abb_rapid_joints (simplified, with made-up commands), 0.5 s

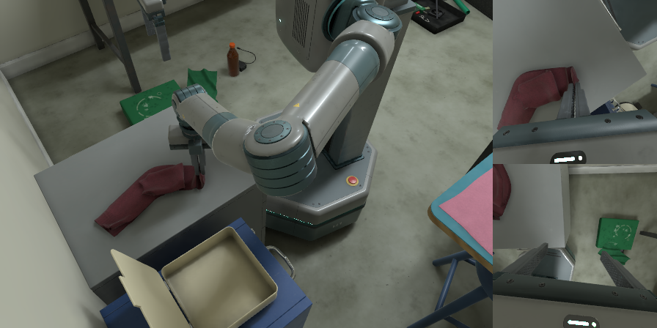R joints 105 46 -95 128 -79 88 -102, 469 -201 189, 0 0 -100, 4 -100 0, 128. L joints 99 38 -117 124 82 -67 -25, 494 172 26, 3 -1 -100, -93 36 -3, 4. Torso joints 479. Base. Camera 618 797 893, -23 -55 -81, -91 41 -2
T_ROB_R: MoveAbsJ [105.3,46.5,-95.5,127.8,-78.6,88.1,-102.0], v10, fine, tool0;
T_ROB_R: g_MoveTo 128.0;
T_ROB_L: MoveAbsJ [99.1,38.4,-117.2,123.8,81.7,-67.3,-25.1], v10, fine, tool0;
T_ROB_L: g_MoveTo 4.0;
Set_torso [478.6];
Set_base [0.0,0.0,0.0];

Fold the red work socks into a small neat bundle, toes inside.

T_ROB_R: MoveAbsJ [105.5,46.5,-95.3,127.7,-78.3,88.2,-102.0], v10, fine, tool0;
T_ROB_L: MoveAbsJ [102.7,32.6,-113.6,109.4,94.0,-70.6,-24.3], v200, fine, tool0;
T_ROB_L: g_MoveTo 5.8;
Set_torso [476.5];
